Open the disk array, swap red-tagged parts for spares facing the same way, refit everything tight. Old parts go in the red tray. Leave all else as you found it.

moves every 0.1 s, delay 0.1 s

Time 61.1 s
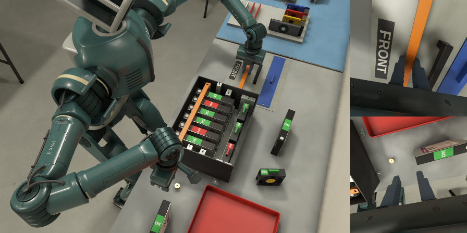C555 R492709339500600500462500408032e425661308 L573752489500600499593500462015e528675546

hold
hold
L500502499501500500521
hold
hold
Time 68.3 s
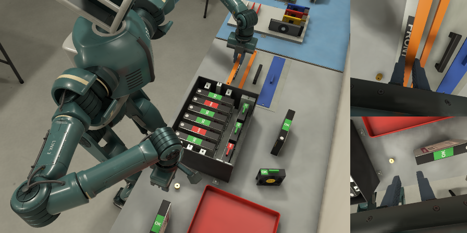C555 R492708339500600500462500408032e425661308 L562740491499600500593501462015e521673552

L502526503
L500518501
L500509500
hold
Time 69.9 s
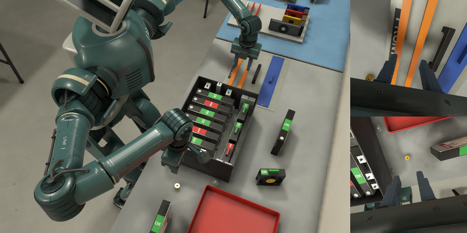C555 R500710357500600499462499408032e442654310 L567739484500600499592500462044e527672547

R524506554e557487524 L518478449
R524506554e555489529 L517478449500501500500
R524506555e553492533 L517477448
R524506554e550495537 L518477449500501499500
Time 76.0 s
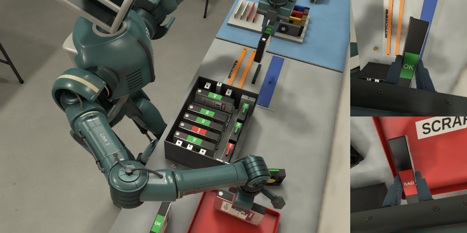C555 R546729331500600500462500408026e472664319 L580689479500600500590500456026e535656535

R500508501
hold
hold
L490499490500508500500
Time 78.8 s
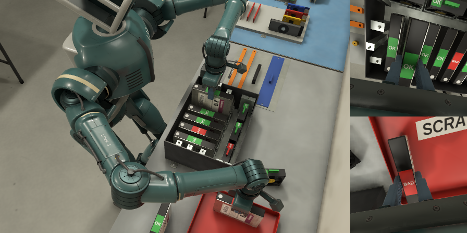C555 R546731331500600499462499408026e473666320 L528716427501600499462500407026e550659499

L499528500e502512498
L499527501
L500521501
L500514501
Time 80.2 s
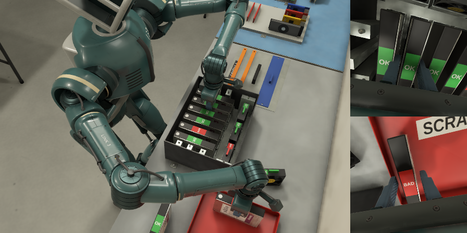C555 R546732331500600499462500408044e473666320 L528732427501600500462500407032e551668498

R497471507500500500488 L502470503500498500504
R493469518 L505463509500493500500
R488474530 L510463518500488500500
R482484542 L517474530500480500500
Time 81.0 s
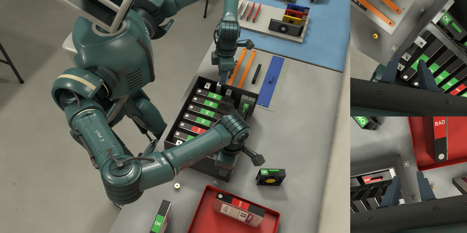C555 R534718359501600499462499408032e470658319 L540714448501600499512499401036e544660521

R477501555 L527506551500466501500
R477501556 L528506551500465501500
R478501554e520492517 L528505550501466500500
R480501546e519492518 L528505551501466500500
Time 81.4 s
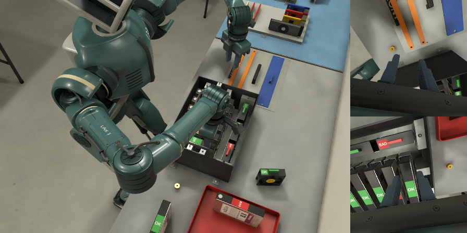C555 R524718383501600499462499408032e476655324 L552717470500600499561499421036e532665541

R485500535e515494515 L526505549500467500500
R492500520 L523504542500471500500
L517503533501478500500
R500500500 L509501517501488500500
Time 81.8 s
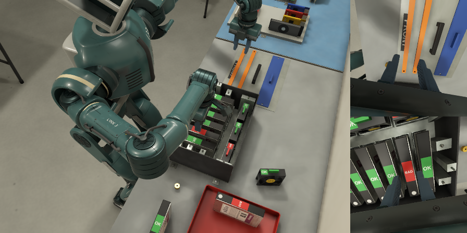C555 R518719396501600499462499408032e483652331 L562719490500600499590500456036e521669552

L503500505
hold
hold
hold
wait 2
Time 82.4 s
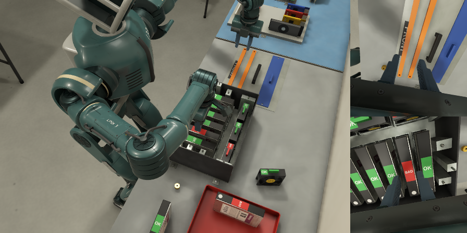C555 R518719396501600499462500408032e483652331 L564719493500600500593500463036e519670553

L500500499
hold
hold
hold
R499510500 L498516500
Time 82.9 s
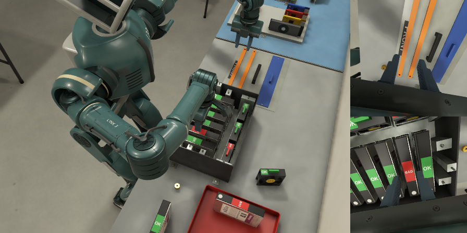C555 R518719396501600499462500408032e483652331 L564719493500600500593500462036e519670553

R499519500 L497534501
R499523501 L497545501
R499523501 L497549501
R499519500 L497548501500501499500
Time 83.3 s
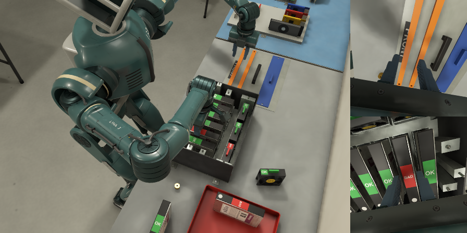C555 R518727396501600499462500408032e484656331 L563734493499600500593501463036e519672554

R500512500500501500468 L498543500e504504498
R500506500 L499533500e505502497
L500521500e504502497
L500510500
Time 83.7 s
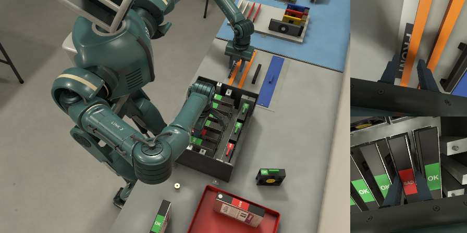C555 R518731396501600499461500408026e485659331 L562751493500600500593500462036e520675552

hold
hold
L500499500500500500464
hold
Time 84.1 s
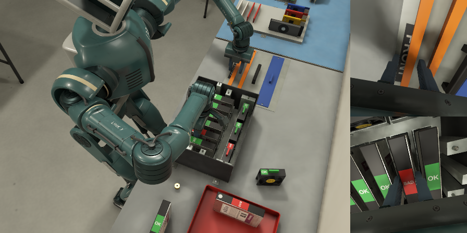C555 R518731396501600499461500408026e485659331 L562753493500600500593500462036e521675552

hold
hold
hold
hold
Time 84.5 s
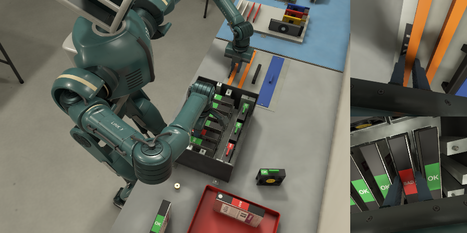C555 R518731396501600499461500408026e485659331 L562752493500600500593500462015e521675552

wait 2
R500491500
R500477500
R501459500e492478499
R501446500e490472500
R501440499e489472501
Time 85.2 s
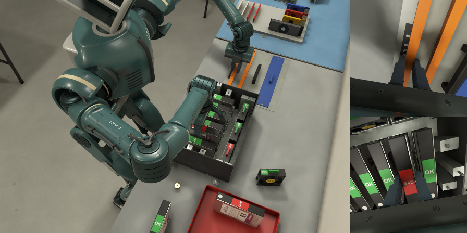C555 R518722396500600500461500408026e484654331 L562752493500600500593500462015e521675552

R502440497e488474501
R504450489e486481498
R506462479e484489493
R510479465e481499485
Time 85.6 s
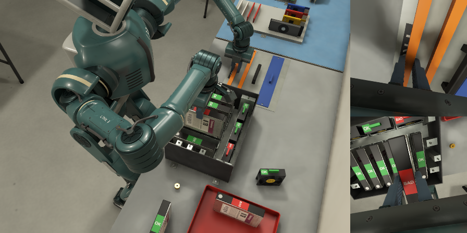C555 R518698394500600500461500408026e478644331 L562752493500600500593500462015e521675552

R513493453e480507481
R515499445e479511480
R515500442e480512482
R515501442e482511485
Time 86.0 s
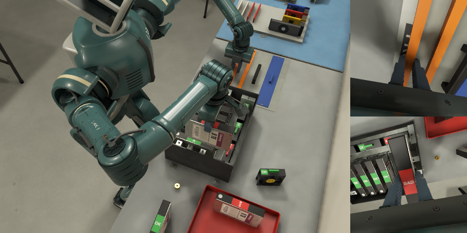C555 R524693375500600500461500408026e470646323 L562752493500600500593500462015e521675552

R516504442e486511488
R516507444e490511491
R516508444e492510493
R515508443e497508496
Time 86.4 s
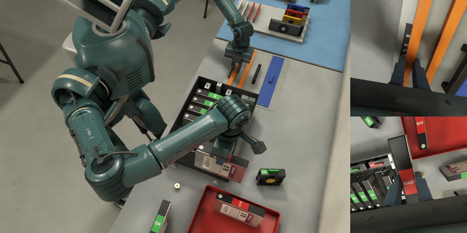C555 R531695349500600500461500408026e464651318 L562752493500600500593500462015e521675552

R515510444e501509498
R514516450e504511499
R512525458e505513499
R508538473e504516498
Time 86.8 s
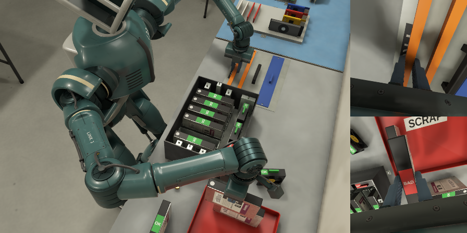C555 R537701325500600500461500408026e463656316 L562752493500600500593500462015e521675552

R504548487e503520497
R502550497500499500500e503519498
R501546501
R500533502
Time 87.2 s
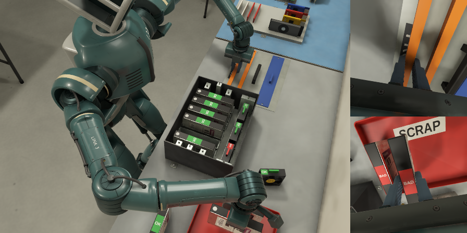C555 R539721317500600500461500408026e465664315 L562752493500600500593500462015e521675552

R500519501
R500507501
hold
hold
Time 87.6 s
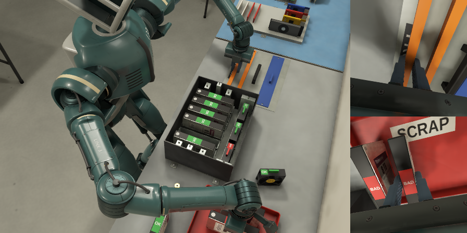C555 R539731317500600500461500408026e465668315 L562752493500600500593500462015e521675552

R500504501501500500518
hold
R500502500
hold
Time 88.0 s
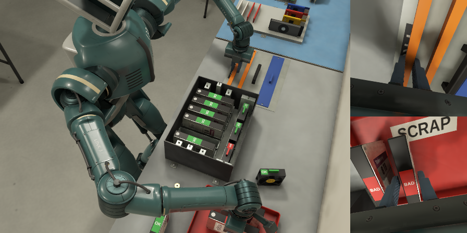C555 R539732317500600500462500408040e465669315 L562752493500600500593500462015e521675552

R499497500500501500500
R497487500500503500500
R492476500500506500500
R481473500500515500500
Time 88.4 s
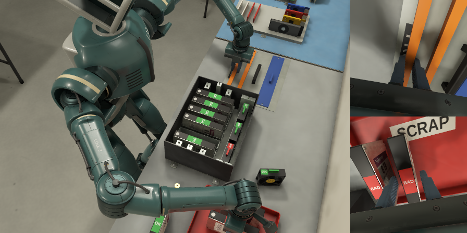C555 R539730317500600500460500409044e465668315 L562752493500600500593500462015e521675552

R469477499500525500500
R457487499500534500500
R448495499500542500500
R445499499500545501500e448500491
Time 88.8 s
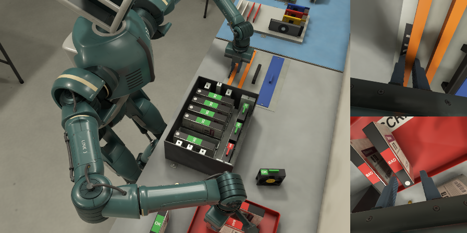C555 R526720317501600500430500428044e451664310 L562752493500600500593500462015e521675552

R444500499500545501500
R444500500500545501500
R445500499501544501500
R454500499501537500500
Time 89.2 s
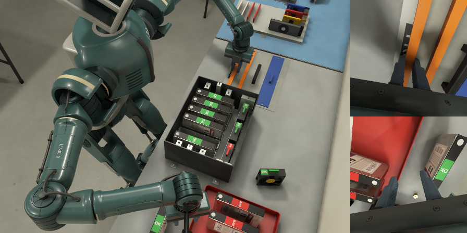C555 R501720316500600499401500488044e427666307 L562752493500600500593500462015e521675552

R465500499500529500500
R481500500500516501500
hold
hold
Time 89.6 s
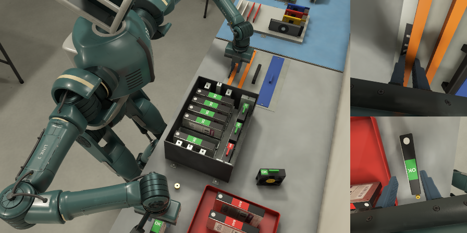C555 R486720316501600500405501531044e412671309 L562752493500600500593500462015e521675552

hold
R498510500500501500500
R496519501500502500500
R496524501500502500500
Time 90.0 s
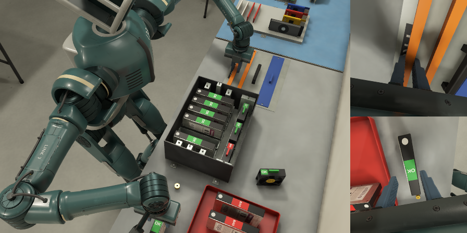C555 R486722316500600500405500532044e411671309 L562752493500600500593500462015e521675552

R498524501
R499519500
R500512500
R500506500
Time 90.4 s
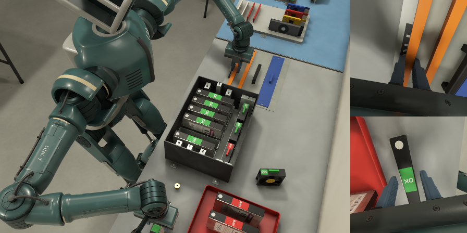C555 R485732316500600500406500534044e410673309 L562752493500600500593500462015e521675552

hold
hold
R500500500500500500460
R500500500500500500460
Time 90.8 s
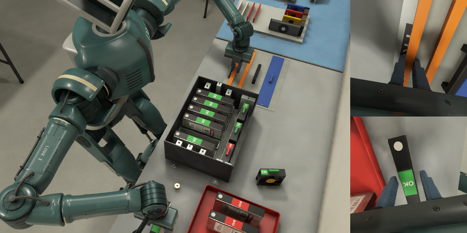C555 R485733316500600500406500534044e410673309 L562752493500600500593500462015e521675552

R500500500500500500460
hold
hold
hold
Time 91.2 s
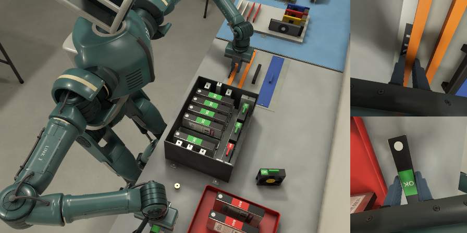C555 R485733316500600500406500534026e410673309 L562752493500600500593500462015e521675552

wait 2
R501491502500501500500
R503480506500504500500
R509469518500511500500
R514463531500518500500
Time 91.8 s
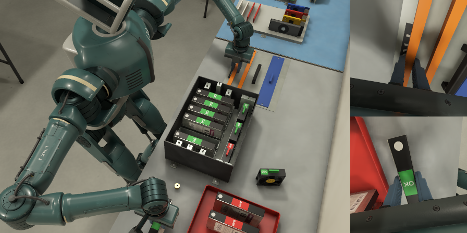C555 R485728318500600500408500539026e411673309 L562752493500600500593500462015e521675552

R517461539500522500500e527482496
R518461543500525500500
R518462544499526500500
R518463544499525500500
